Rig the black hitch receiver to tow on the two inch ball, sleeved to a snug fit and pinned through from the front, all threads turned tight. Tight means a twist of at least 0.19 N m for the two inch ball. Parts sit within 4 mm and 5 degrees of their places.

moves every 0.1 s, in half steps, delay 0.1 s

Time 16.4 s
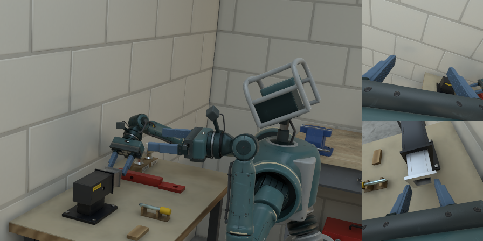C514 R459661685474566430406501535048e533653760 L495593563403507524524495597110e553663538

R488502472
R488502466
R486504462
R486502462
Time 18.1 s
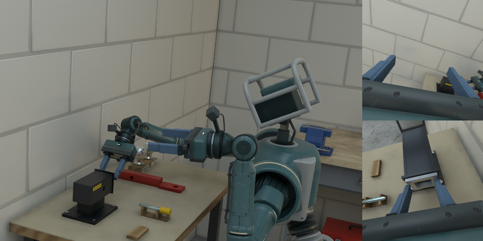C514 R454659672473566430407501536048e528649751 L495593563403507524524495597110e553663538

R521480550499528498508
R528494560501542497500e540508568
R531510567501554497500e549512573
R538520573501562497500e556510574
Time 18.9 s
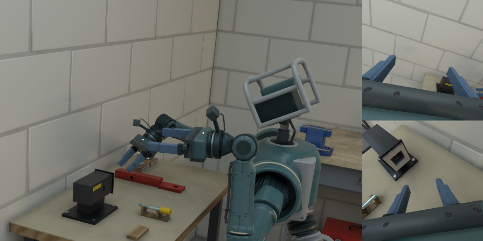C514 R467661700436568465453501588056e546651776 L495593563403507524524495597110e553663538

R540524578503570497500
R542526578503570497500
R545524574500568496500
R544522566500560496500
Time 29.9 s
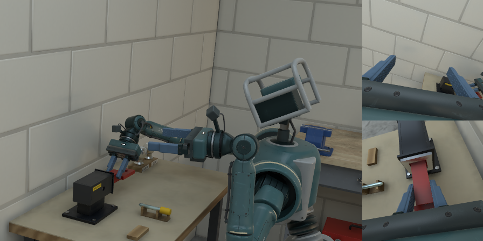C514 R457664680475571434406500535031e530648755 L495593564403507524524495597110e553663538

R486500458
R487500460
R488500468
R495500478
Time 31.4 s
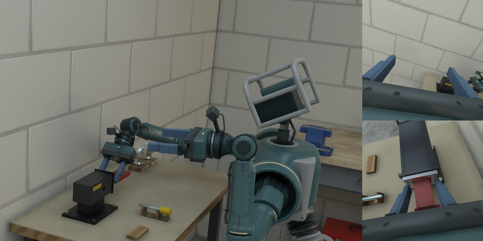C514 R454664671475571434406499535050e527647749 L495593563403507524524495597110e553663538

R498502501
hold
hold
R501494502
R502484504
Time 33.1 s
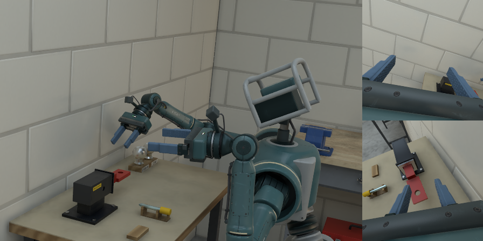C514 R460640708454561435419500558050e544643776 L495593563403507524524495597110e553663538

R508482553494510502500
R506490534496506502500
R503496516
R500498504500502500500
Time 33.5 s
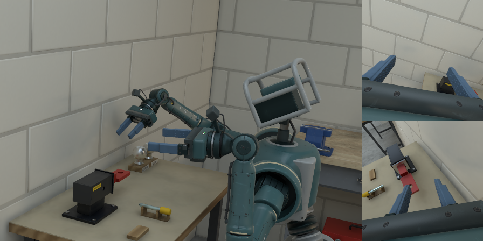C514 R461636719448557437423500564050e549643780 L495593563403507524524495597110e553663538

R500500500
hold
hold
R500496500 L500494500
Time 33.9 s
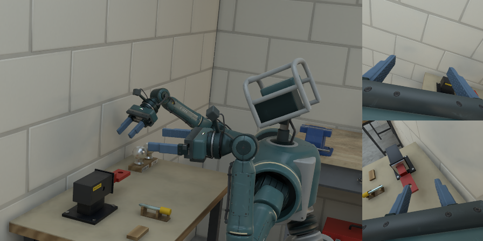C514 R461636719448557437423500564050e549643780 L495593563403507524524495597110e553663538

R500486500e500482500 L500484500e500484500
R499472498e500468500 L500472500e498472501
R500460500e500460500 L500462500e500464500
R500454500e497458499 L500454500e501454497
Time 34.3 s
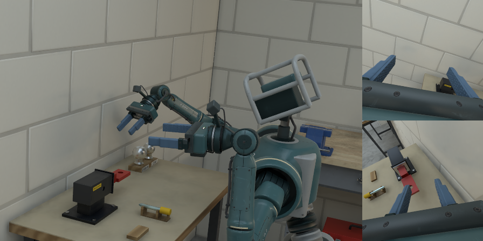C514 R461631719448558437423500564050e549638780 L495588563403507524524495597110e553657538

R500446500e497452497 L500448500e503446497
R500448500e497452499 L500448500e501448497
R500454500e500454500 L500454500e500454500
R500458500e501456502 L500458500e500458500
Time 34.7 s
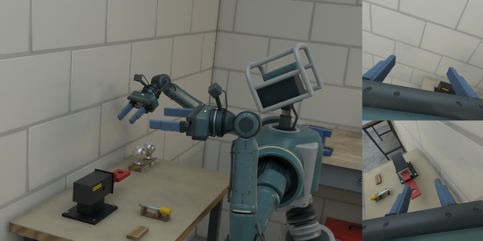C514 R461620719448557437423500564050e548628780 L495577563403508524524495597110e553647538

R500460500e500460500 L500460500e500462500
R500462500e500462500 L500462500e500462500
R500464500e500462500 L500462500e501464502
R500456500e500456500 L500456500e500458500
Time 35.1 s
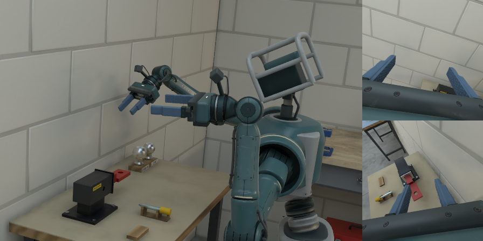C514 R461612719448558437423500564050e548620780 L495569563403507524524495597110e553639538

R500456500e500456500 L502456499e498458501
R500458500e500456500 L502458499e500458500
R500460500e500458500 L500458500e500458500
R500456500e500458500 L498458501e500458500
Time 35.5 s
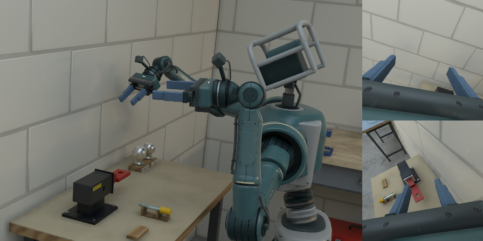C514 R461603719448558437423500564050e548611780 L495560563403508524524495597110e553629538

R500458500e500458500 L500460500e500460500
R500462500e500460500 L500462500e500462500
R500464500e500462500 L500464500e500464500
R500464500e500464500 L500464500e500464500
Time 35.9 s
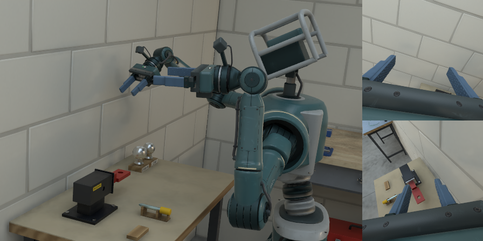C514 R461595719448558437423500564050e549602780 L495552563403508524524495597110e553621538

R500464500e500464500 L500464500e500464500
R500464500e500464500 L500462500e500464500
R500468500e503466501 L500468500e497470503
R500478500e503472503 L500478500e497480508
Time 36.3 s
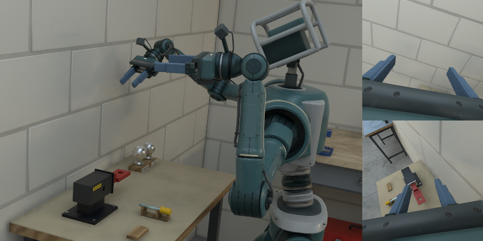C514 R461587719448557437423500564050e549595780 L495544563403507524524495597110e553614538

hold
hold
hold
hold
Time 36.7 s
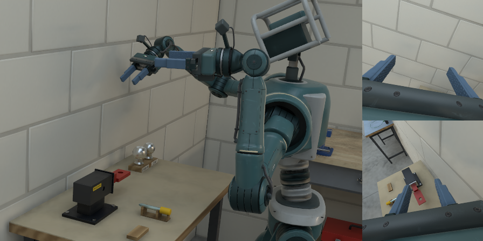C514 R461587719448557437423500564050e549593780 L495543563403507524524495597110e553613539

hold
hold
B499496503
B497490509
B496482517
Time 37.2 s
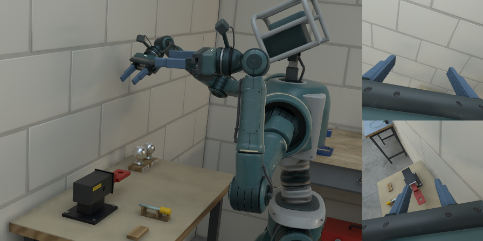C514 R461586719448558437423500564050e548593781 L496544563403508524523495597110e555613540

B495475523
L501498502 B494469527
B493466530
B493466530
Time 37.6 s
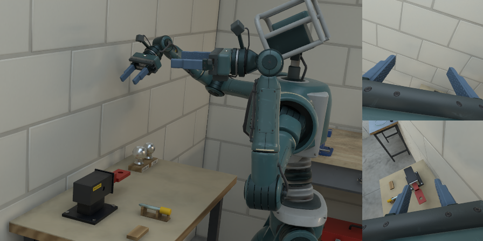C514 R461586719453558433419500558050e544593788 L507543567402507517517495598110e569613548

B493468529
B494472525
B495478521
B497485514
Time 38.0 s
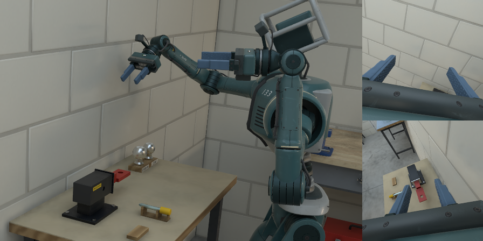C514 R462586721458557430414500552050e539593795 L520543572401507509509495600110e582613557

B499493507
hold
hold
hold
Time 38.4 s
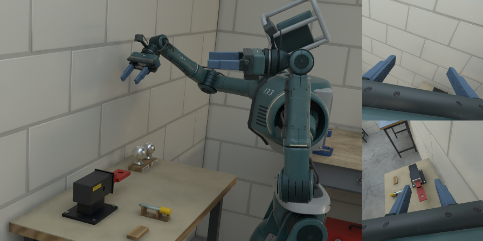C514 R462586720459557429413500550050e538593796 L523543573401507507507495600110e584613559

hold
hold
hold
L495512503501502498460
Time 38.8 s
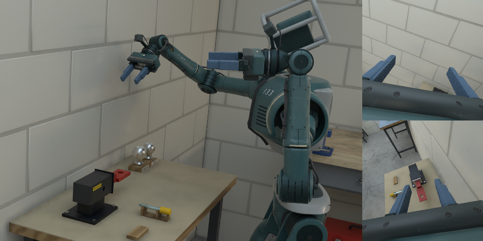C514 R462586720459557429413500550050e538593796 L523543573401507507507495600110e584613558

L488528509501504494460
L477552518502508489460
L467572524503510485460
L456594531502512483460
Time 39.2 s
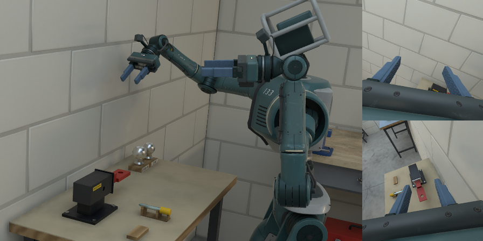C514 R462586720459557429413500550050e538593796 L518553576402514512511493599081e583619561

L451610536502512481463
L448618541504512481500
L447620544504510483500
L449620545503510485500
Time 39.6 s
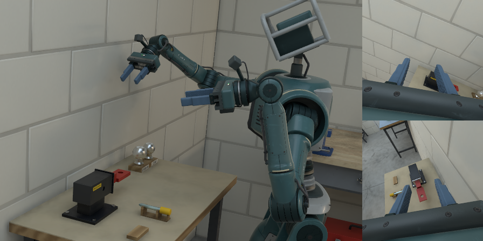C514 R462586720459557429413500550050e538593796 L508577585406526521518489598045e583633569

L454620548501510485500
L459618553501508487500
L464618556501508487500
L472616562502508489500
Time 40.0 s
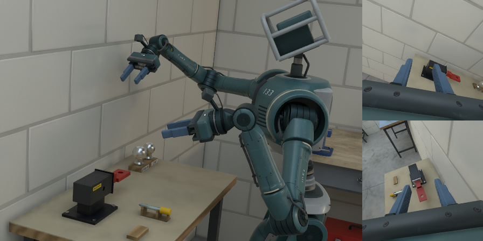C514 R462586720459557429413500550050e538593796 L499602595410535527523486596044e588646579

L477616567502508489500
L487612573502506489500
L493610576502506489500
L501608580502508489500
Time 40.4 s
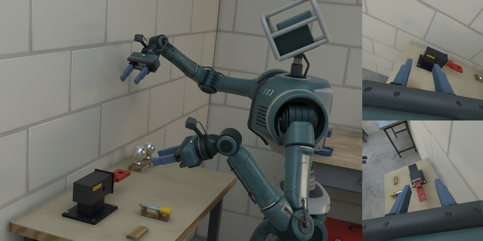C514 R462586720459557429413500550050e538593796 L495625610414541531527483595044e596655590

L508606584502508489500e542532562
L517604588503508487500
L523600589503508487500
L531596589503508487500
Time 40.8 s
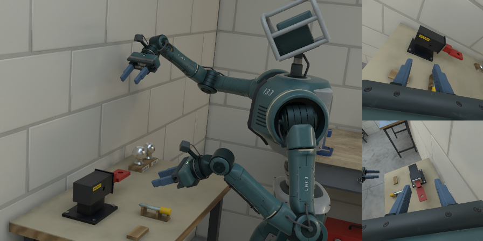C514 R462586720459557429413500550050e538593796 L498647628420547537530479593044e605660603

L537592588501510487500
L539580577501510487500
L538566563501508487500
L529546544502506489500
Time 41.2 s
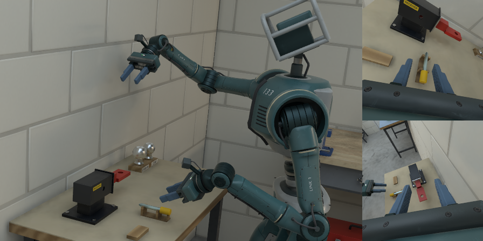C514 R462586720459557429413500550050e538593796 L505664644427553542534475591044e615662612

L519530528503504493500
L509514512
hold
hold
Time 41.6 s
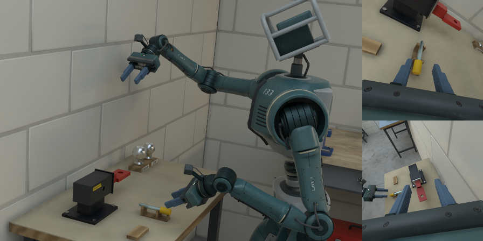C514 R462586720459557429413500550050e538593796 L508668648429555544535473590044e617661614

hold
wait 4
L496506501
L493516504498500499500
L489530507
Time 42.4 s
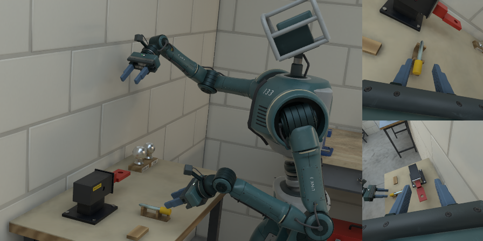C514 R462586720459557429413500550050e538593796 L507669648429555544535473590044e617662614

L486538510
L486540510
L487534507
L493524506
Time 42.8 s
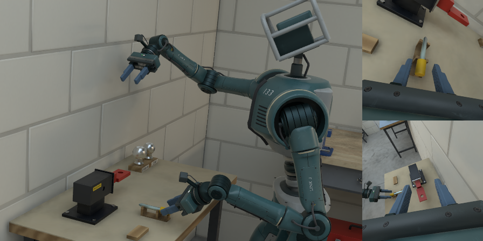C514 R462586720459557429413500550050e538593796 L505677650429556543534474590044e616662616

L497514503
L499506502
hold
hold
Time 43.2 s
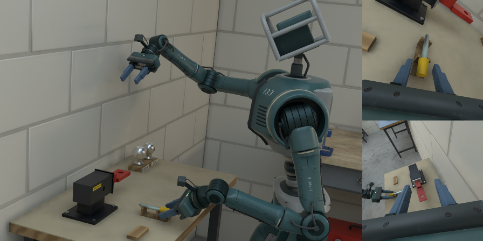C514 R462586720459557429413500550050e538593796 L504679651429556543535474590044e616662616

L500500500500500500466
hold
hold
hold
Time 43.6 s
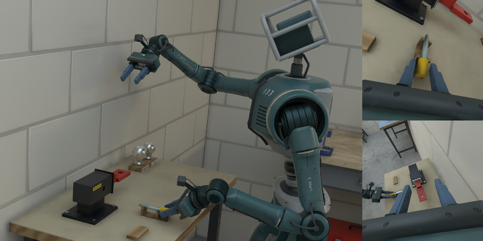C514 R462586720459557429413500550050e538593796 L504679651429556543535474590022e616662616

hold
hold
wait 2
L500494498
L500486498
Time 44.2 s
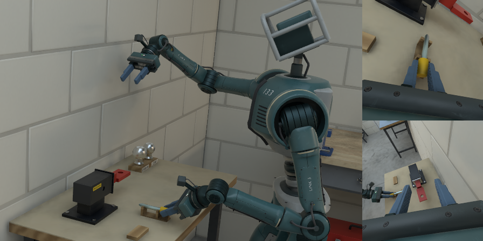C514 R462586720459557429413500550050e538593796 L504678651429556544535474590021e615662616

L495474497
L487468497
L472464494
L452462489
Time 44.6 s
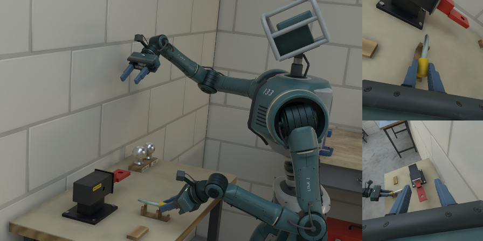C514 R462586720459557429413500550050e538593796 L501672650429556543534474590021e611663616

L432466481
L418472476
L421478478
L431484479
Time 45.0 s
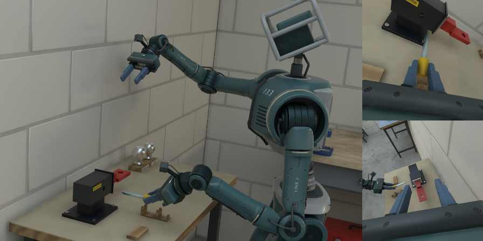C514 R462586720459557429413500550050e538593796 L486666646430556544535473590021e593664613

L451488485
L469492491
L485496497
L496498499
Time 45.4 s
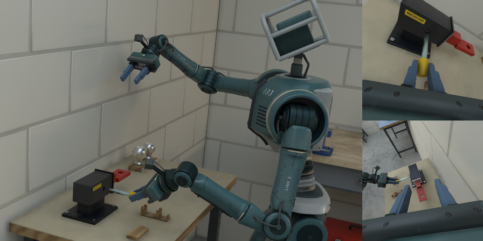C514 R462586720459557429413500550050e538593796 L478665644429556544535474590021e586663612

hold
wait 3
L500502502
hold
hold
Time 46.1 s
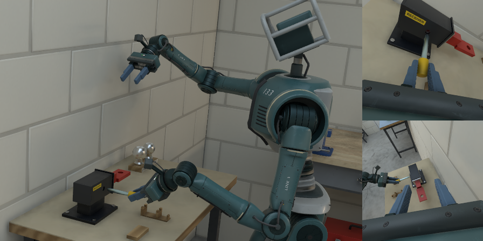C514 R462586720459557429413500550050e538593796 L478665644429556544535474590021e586663612

hold
L496498501
L493500504
L487500505
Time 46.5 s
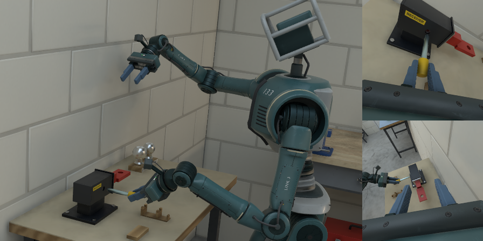C514 R462586720459557429413500550050e538593796 L478665644429556544535474590021e585663612

L481500507
L480498509e480500513
L480500509e480500513
L478498509e478498511
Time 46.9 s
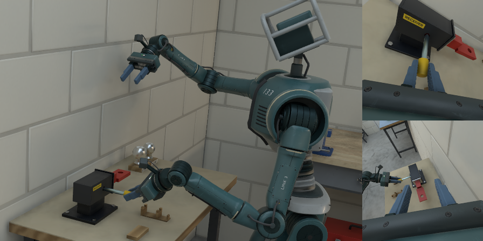C514 R462586720459557429413500550050e538593796 L474665646429556544535474590021e581663614

L476500510
L472498511
L470500511
L468498512
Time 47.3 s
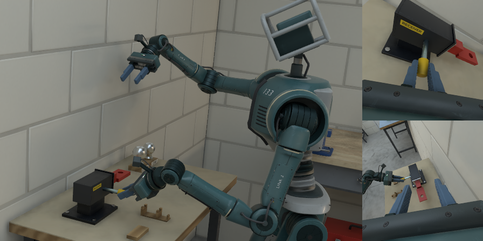C514 R462586720459557429413500550050e538593796 L468665648430556544535474590021e576662616

L468500514
L466500514
L466498512
L470498511
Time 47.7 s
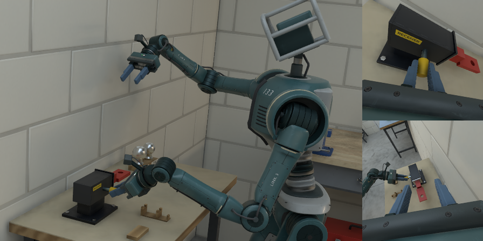C514 R462586720459557429413500550050e538593796 L461665651430556544535474590021e569660618

L474500510
L481500509
L489498505500500500519
hold
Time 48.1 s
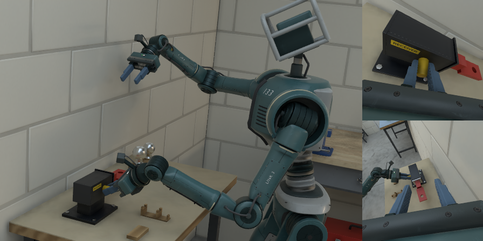C514 R462586720459557429413500550050e538593796 L457665652430556544535474590022e565659619

L498500500
hold
hold
L500500500
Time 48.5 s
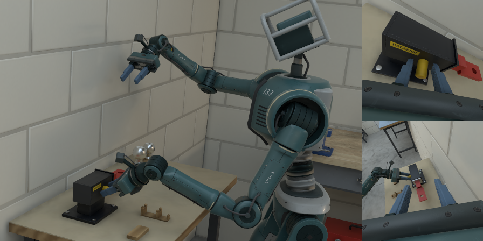C514 R462586720459557429413500550050e538593796 L456665652430556544535474590040e565659619

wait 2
R502510510504498499522 L503496497
R507524519508494498500 L509492494
R513544538516490496500 L518486488
R519560553524484496500 L527480483
R523580573532480495500 L535468475499502502500
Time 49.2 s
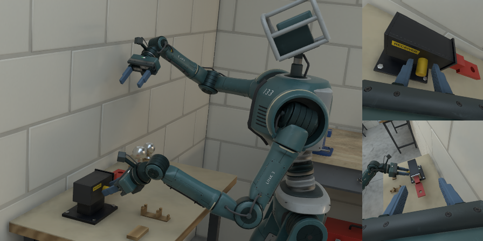C514 R464593726464564432411498545072e541594798 L459663651430556544535474590040e567659617

R526596584535476494500 L540460470495504503500e521502475
R528604592537476491500 L542452461491508504500e519498467
R530602593539474491500 L545444454487510507500
R530604593541474492500 L545438448481512509500
